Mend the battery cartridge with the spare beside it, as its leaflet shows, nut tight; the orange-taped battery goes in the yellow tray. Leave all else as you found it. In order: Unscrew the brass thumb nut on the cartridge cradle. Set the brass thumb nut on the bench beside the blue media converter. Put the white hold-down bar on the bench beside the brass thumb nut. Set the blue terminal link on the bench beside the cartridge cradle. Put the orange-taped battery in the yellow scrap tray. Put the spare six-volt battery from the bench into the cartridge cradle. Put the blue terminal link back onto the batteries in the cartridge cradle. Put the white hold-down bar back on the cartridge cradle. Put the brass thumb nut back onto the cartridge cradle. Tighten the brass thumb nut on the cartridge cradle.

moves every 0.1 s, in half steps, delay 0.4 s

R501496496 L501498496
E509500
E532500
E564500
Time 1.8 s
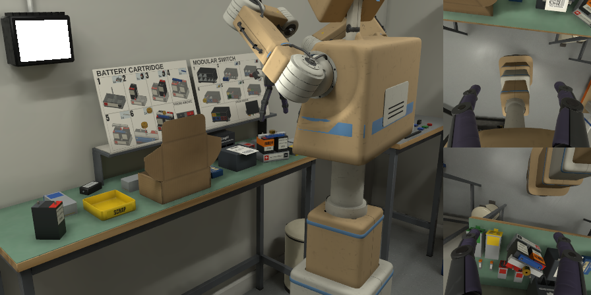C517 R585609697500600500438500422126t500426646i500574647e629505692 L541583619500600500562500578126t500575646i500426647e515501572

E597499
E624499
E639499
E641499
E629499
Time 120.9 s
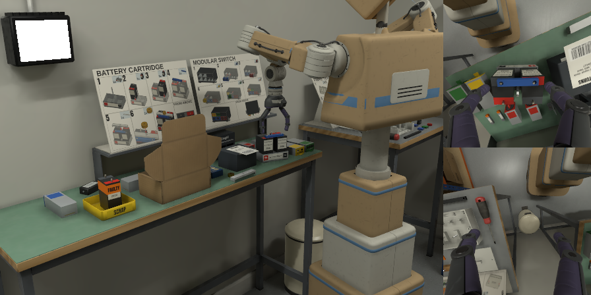C517 R674609769500600500415500448126t500426646i500574647e715505750 L552619707500600500408500461097t500557646i500443647e526525666

L449492428500484500500i500498500e452494436
L443496418499482498500e450500425
L441498414499480498500t500501500e449506416
L443498413500480500500e457506414
L444498415498482501500e463506412
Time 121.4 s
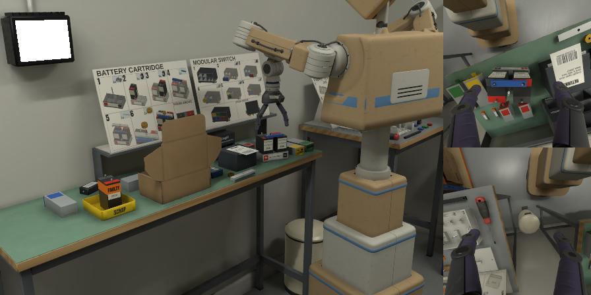C517 R675609769500600500415500448126t500426646i500574647e715505750 L547613700500600501410500456126t500573647i500427647e521520659

L445500417498482501500e469512411
L442500416498480501500e475514405
L446504418498480501500
L454518432498484501500
L465538446500488500500
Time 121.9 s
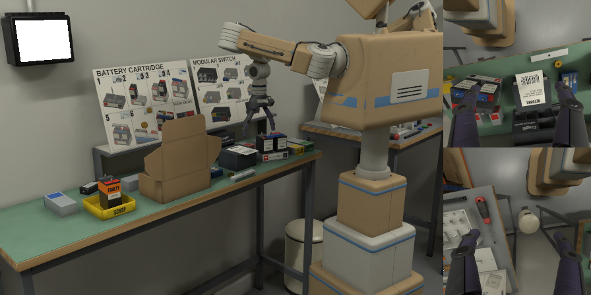C517 R674609769500600500415500448126t500426646i500574647e715505750 L532613678500600501419501441126t500575646i500426647e508521635

L481564469
L493584488498498501500
L498588497
L502580499e495548519
Re497504502 L503558498e498546508
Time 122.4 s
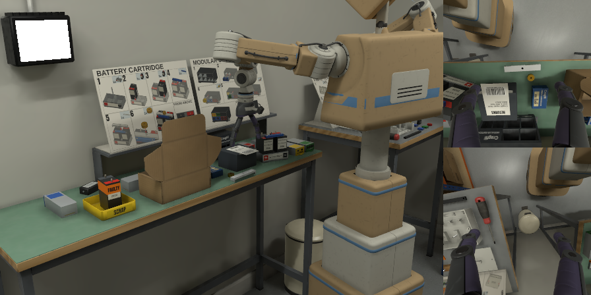C517 R674609769500600500415500448126t500426646i500574647e714505750 L519618659500600501429501429126t500575646i500426647e504528612

L503538498
L502516499
hold
hold
hold
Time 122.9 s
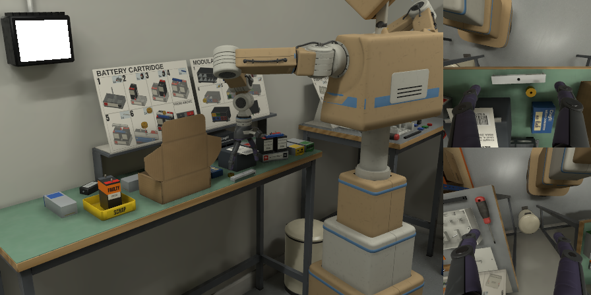C517 R674609769500600500415500448126t500426646i500574647e714505750 L518639657500600499430500429126t500575646i500426647e503540615

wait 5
L503496501
hold
L503498501
hold
hold
L498516497
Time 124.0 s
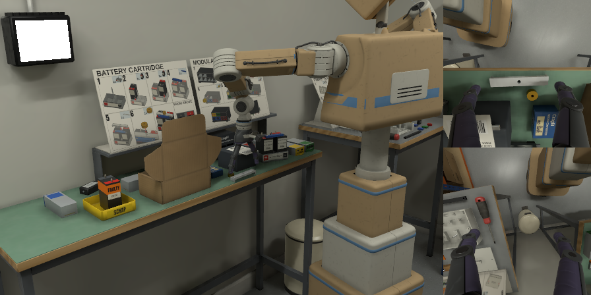C517 R674609769500600500415500448126t500426646i500574647e715505750 L518641658500600500430500429126t500575646i500426647e503541615

L494532494
L496534493
L500528496
L502514499
hold
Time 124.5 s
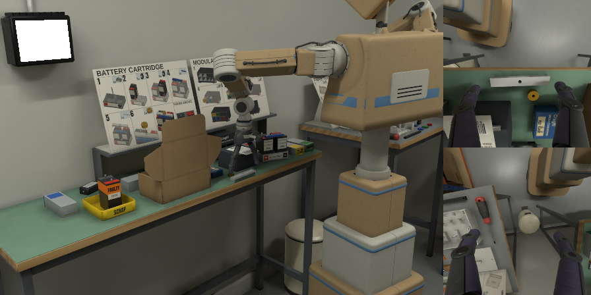C517 R674609769500600500415500448126t500426646i500574647e715505750 L518643658500600500430500429126t500575646i500426647e503542616

hold
hold
Lt500495500i500505500
L501498497
Lt500495500
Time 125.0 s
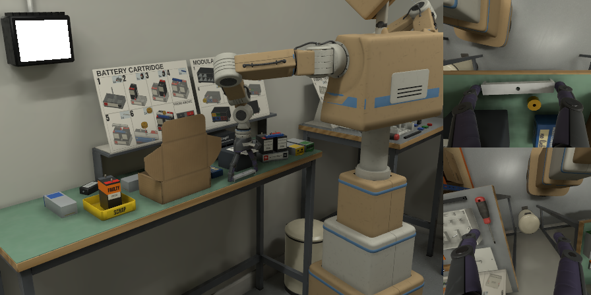C517 R674609769500600500415500448126t500426646i500574647e715505750 L517649657500600500430500429126t500575646i500426647e503545617

Lt500496500i500504500
Lt500496501i500508502
Lt500482504i500530504
Lt500468504i500551501
Lt500462503i500557498
L502496499t500460502i500557497
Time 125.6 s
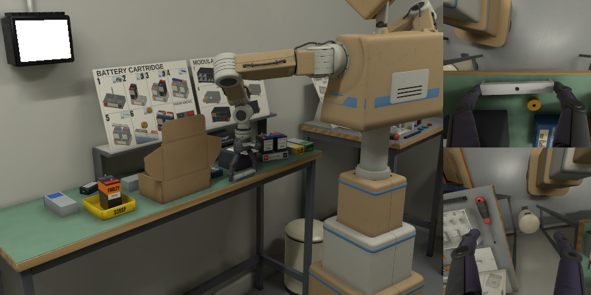C517 R674609769500600500415500448126t500426646i500574647e715505750 L517649657500600500430500429122t500570646i500431647e503545617

hold
L502492499
L502488499t500462501
L502480499
L502468499
L501468497
hold
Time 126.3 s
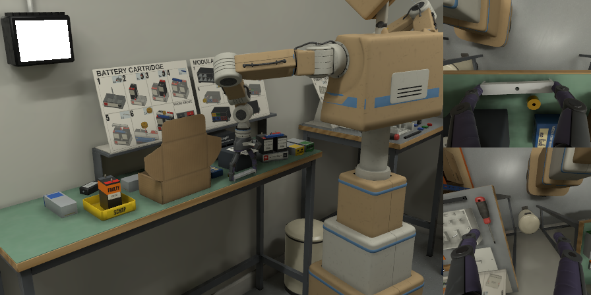C517 R674609769500600500415500448126t500426646i500574647e715505750 L517648657500600500430500429117t500567647i500434647e503545617

L502494499
hold
hold
L502470499
L502442499
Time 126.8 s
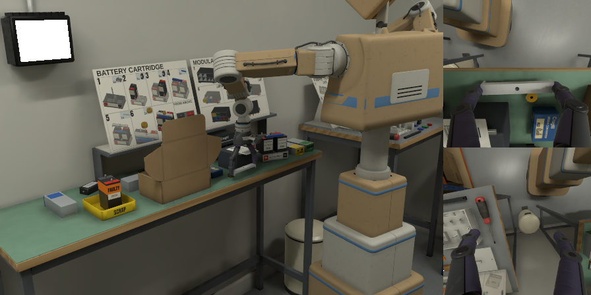C517 R674609769500600500415500448126t500426646i500574647e715505750 L517643657500600500430500429117t500567646i500434647e503543615

L503418498
L503402498
L504398502e503450489
L508406509500502500500e507444508
L521432531497508499500e507440542
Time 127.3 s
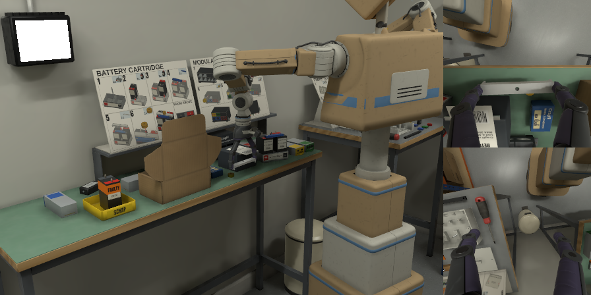C517 R674609769500600500415500448126t500426646i500574647e715505750 L517635657500600500430500429117t500567646i500434647e503540613

L536460555497512499500e509448576
L547480577500516500500e514464597
L556492588500518500500e521476607
L558498588500520500500e530484611
L558498588502520499500
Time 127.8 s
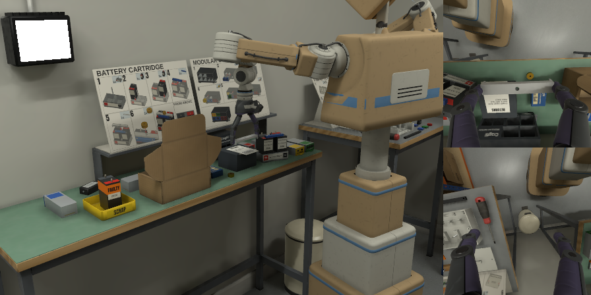C517 R674609769500600500415500448126t500426646i500574647e714505750 L520613662500600500427500431117t500567646i500434647e504527613

L556496588502518499500
L556496588502518499500
L557498590502520499500
L556498588502520499500
L548504579503518501500
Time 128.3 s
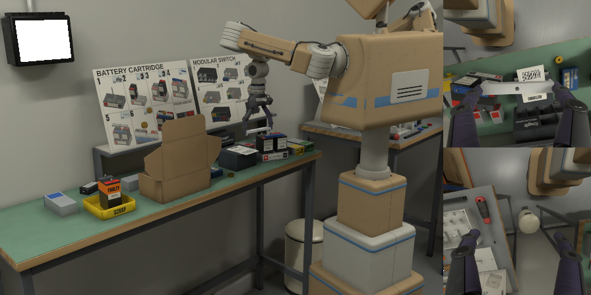C517 R674609769500600500415500448126t500426646i500574647e715505750 L533612684500600499417499444117t500567646i500434647e511521641

L539512560503514501500
L522522533502508499500
L508528514e517516520
L501518502
hold
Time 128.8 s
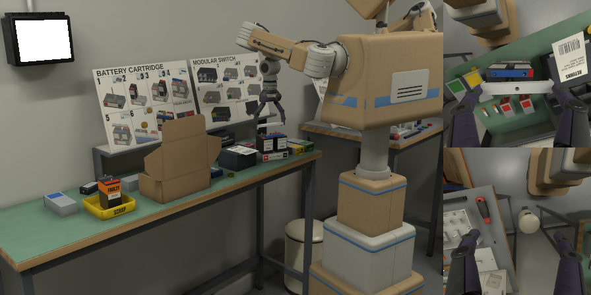C517 R674609770500600500415500448126t500426646i500574647e715505750 L547613708500600499409500459117t500567646i500434647e525522664

L500498496
hold
hold
hold
hold
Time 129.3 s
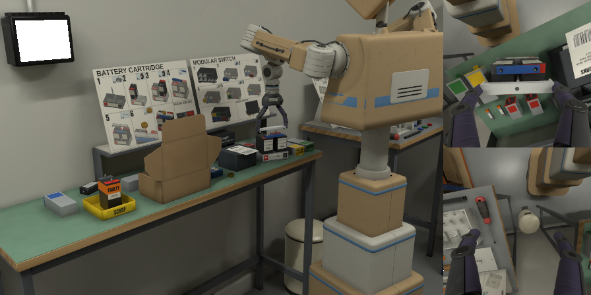C517 R674609769500600500415500448126t500426646i500574647e715505750 L550618714500600500407500462117t500567646i500434647e529524669

hold
hold
L497498495
hold
L499498494
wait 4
